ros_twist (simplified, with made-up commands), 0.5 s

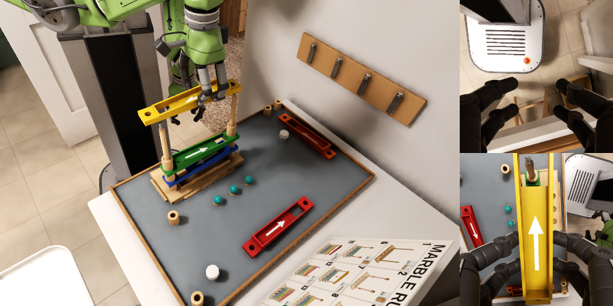R 359 191 1062, 0 -1 -100, -97 -26 0, 30, tips 19 -23 145, 18 23 146, -18 23 145, -18 -23 146. L 134 187 796, -9 -1 -100, 0 100 -1, 44, tips 18 30 147, 18 -30 147, -18 -30 147, -18 30 146. Base. Camera 839 73 1446, -60 24 -76, 31 95 6

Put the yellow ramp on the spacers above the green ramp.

right_twist: {linear: {x: -0.020, y: 0.027, z: -0.018}, angular: {x: 0.00, y: 0.00, z: 0.13}}
right_gripper: {position: 0.015}
right_thumb: {thumb_x: 0.000, thumb_y: 0.000, thumb_z: 0.000}
right_index: {index_x: 0.000, index_y: 0.000, index_z: 0.000}
right_middle: {middle_x: 0.000, middle_y: 0.000, middle_z: 0.000}
right_ring: {ring_x: 0.000, ring_y: 0.000, ring_z: 0.000}
left_twist: {linear: {x: 0.000, y: 0.000, z: 0.000}, angular: {x: 0.00, y: 0.00, z: 0.00}}
left_gripper: {position: 0.043}
left_thumb: {thumb_x: 0.000, thumb_y: 0.000, thumb_z: 0.000}
left_index: {index_x: 0.000, index_y: 0.000, index_z: 0.000}
left_middle: {middle_x: 0.000, middle_y: 0.000, middle_z: 0.000}
left_ring: {ring_x: 0.000, ring_y: 0.000, ring_z: 0.000}
cmd_vel: {linear: {x: 0.000, y: 0.000}, angular: {z: 0.000}}
